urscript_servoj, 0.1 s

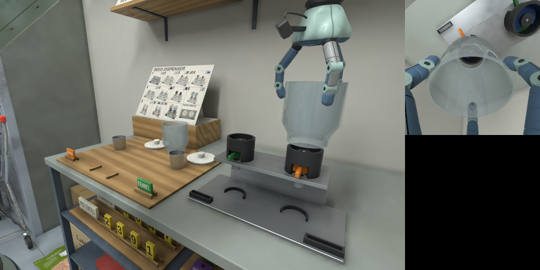R joints 40 34 54 8 81 -69, 490 -377 285, 9 -1 -100, 87 49 7, 103, tips 0 -61 147, 51 29 146, -51 30 147. Torso joints 276. Base. Camera 18 -429 311, 80 54 -26, 56 -83 0
servoj([0.6928, 0.5944, 0.9428, 0.1364, 1.4218, -1.2077])
rq_move(70)
set_thumb([0.000, -0.061, 0.147])
set_index([0.051, 0.029, 0.146])
set_middle([-0.051, 0.030, 0.147])
set_torso([0.276])
set_base([0.000, 0.000, 0.0000])

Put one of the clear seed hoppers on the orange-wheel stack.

servoj([0.6894, 0.5937, 0.9545, 0.1359, 1.4104, -1.2058])
rq_move(96)
set_thumb([0.000, -0.045, 0.147])
set_index([0.028, 0.017, 0.144])
set_middle([-0.029, 0.019, 0.146])
